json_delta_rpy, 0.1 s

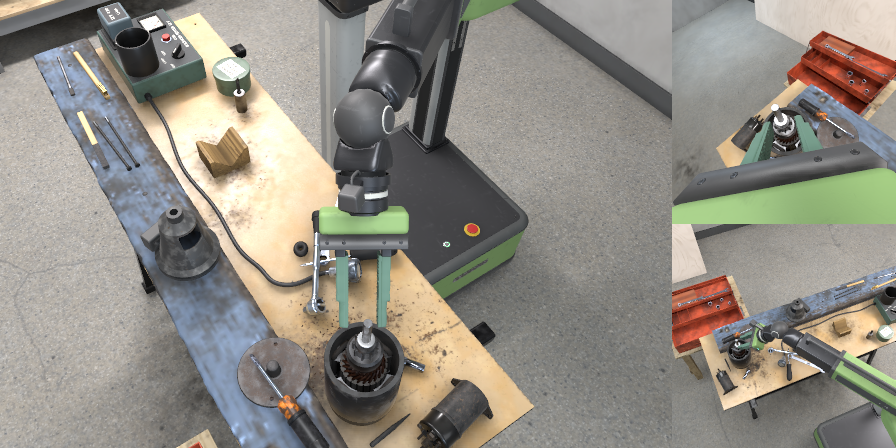R 563 -633 217, 56 -35 -75, -53 -85 0, 38. Camera 842 -859 916, -49 32 -81, 54 84 0

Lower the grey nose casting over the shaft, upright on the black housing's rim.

{"arm": {"position": {"x": -20.6, "y": -10.4, "z": 0.5}, "rotation": {"roll": -0.1, "pitch": -0.2, "yaw": -0.5}}}
